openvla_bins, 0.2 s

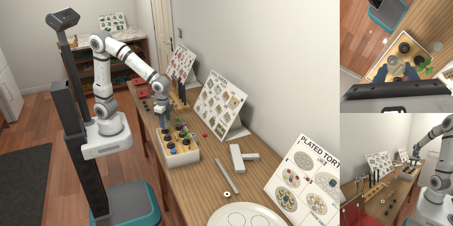R -23 53 1379, 10 85 51, 52 -48 71, 50. Base. Camera 920, -10 -85 -51

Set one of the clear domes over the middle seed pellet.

131 144 124 128 128 128 105 128 128 128
